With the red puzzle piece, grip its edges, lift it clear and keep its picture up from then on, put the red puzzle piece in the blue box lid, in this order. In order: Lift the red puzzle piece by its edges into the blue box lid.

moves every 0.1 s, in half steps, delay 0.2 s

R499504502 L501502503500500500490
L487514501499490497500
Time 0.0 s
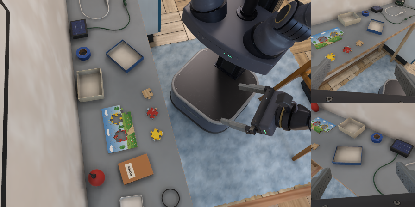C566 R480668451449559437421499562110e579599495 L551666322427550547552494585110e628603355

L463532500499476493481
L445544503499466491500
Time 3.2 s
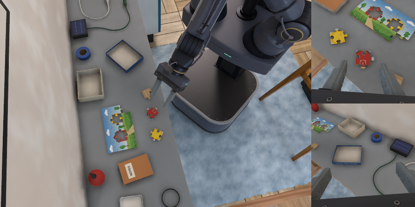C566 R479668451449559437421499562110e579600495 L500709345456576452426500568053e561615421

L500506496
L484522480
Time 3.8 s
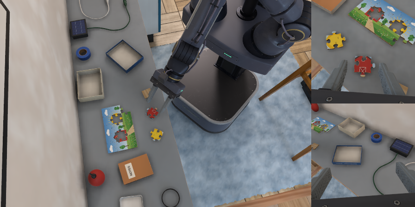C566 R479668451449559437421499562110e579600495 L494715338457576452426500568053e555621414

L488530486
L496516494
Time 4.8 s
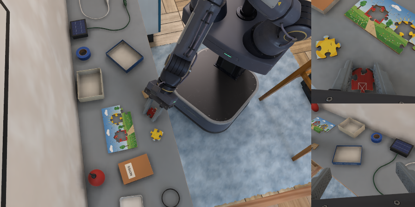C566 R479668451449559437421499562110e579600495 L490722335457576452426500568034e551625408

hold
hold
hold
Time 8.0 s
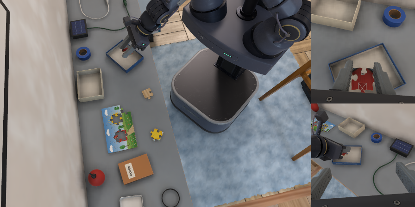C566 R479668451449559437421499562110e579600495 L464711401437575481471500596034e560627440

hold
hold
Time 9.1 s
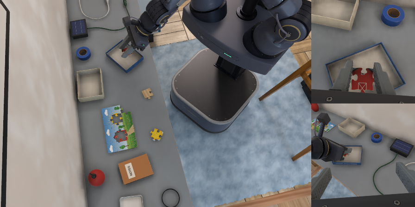C566 R479668451449559437421499562110e579600495 L463715402436575480471500596034e559629440

L503528499
L503522499
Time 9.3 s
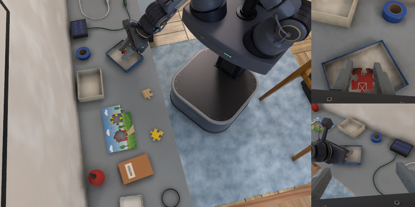C566 R479668451449559437421499562110e579600495 L462719402436575480471500596034e558630439

hold
hold
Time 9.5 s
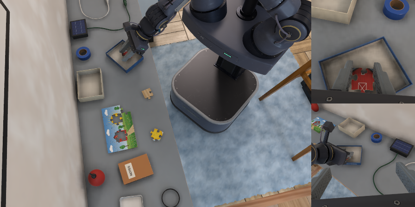C566 R479668451449559437421499562110e579600495 L462720402436575480471500596034e557630438

hold
hold
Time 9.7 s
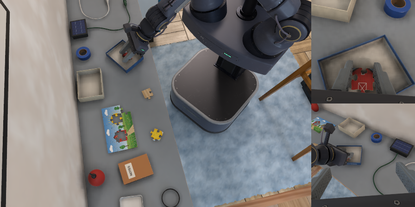C566 R479668451449559437421499562110e579600495 L462721402436575480471500596034e556631438

L502502501500500500514
L502502501500500500511
hold
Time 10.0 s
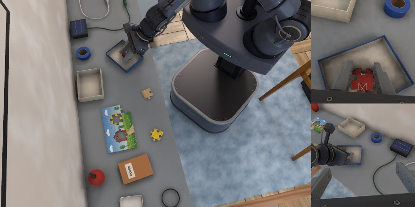C566 R479668451449559437421499562110e579600495 L462721402436575480471500596034e556631438

hold
hold
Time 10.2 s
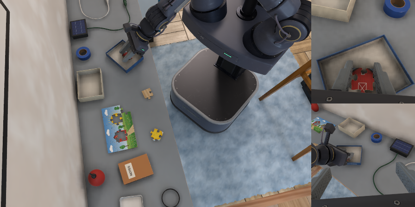C566 R479668451449559437421499562110e579600495 L462721402437575480471500596041e556631438

hold
L507484499
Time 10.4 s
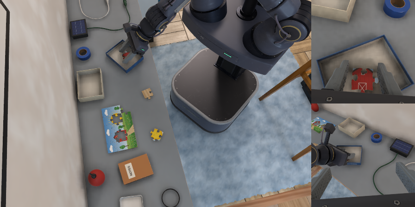C566 R479668451449559437421499562110e579600495 L462721402436575480471500596045e556631438

L513454501
L524428506
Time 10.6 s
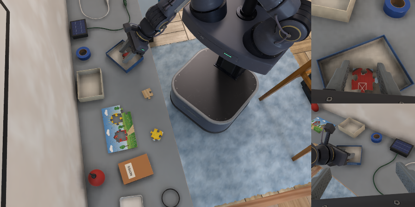C566 R479668451449559437421499562110e579600495 L463720402436575480471500596045e557630439

L537414511
L549412512
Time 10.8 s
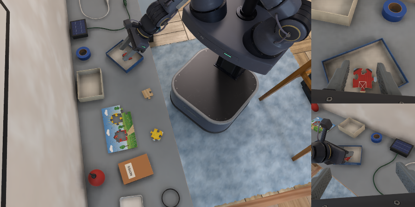C566 R479668451449559437421499562110e579600495 L465712403436575480471500596045e561627441

L557420515
L549444512
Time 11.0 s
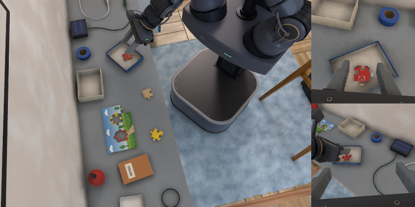C566 R479668451449559437421499562110e579600495 L470702404436575480471500596045e568621444

L526476506
hold
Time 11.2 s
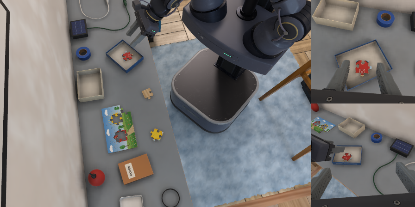C566 R480668451449559437421499562110e579600495 L475695406436574480471500596045e575617447

hold
hold
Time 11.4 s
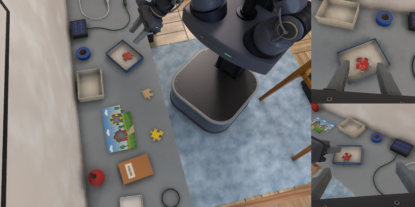C566 R479668451449559437421499562110e579600495 L476694406436575480471500596045e576617447

hold
hold
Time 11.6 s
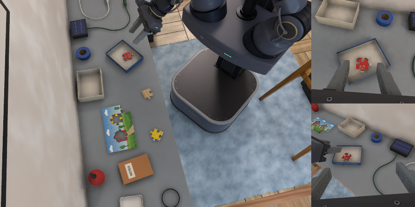C566 R479668451449559437421499562110e579600495 L476695406436575480471500596045e576617447

hold
hold
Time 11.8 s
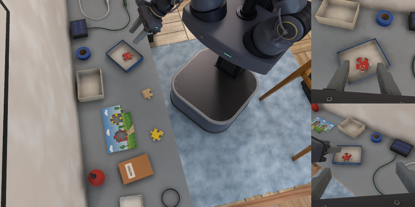C566 R479668451449559437421499562110e579600495 L476695406436575480471500596045e576617447

hold
hold
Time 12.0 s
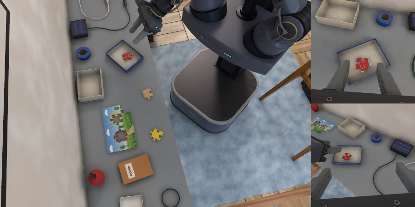C566 R479668451449559437421499562110e579600495 L476695406436575480471500596045e576617447

hold
hold
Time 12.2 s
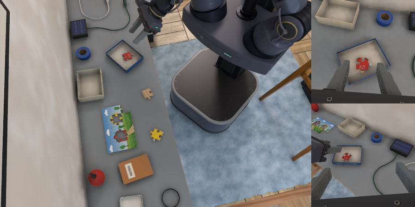C566 R479668451449559437421499562110e579600495 L476695406436575480471500596045e576617447

done
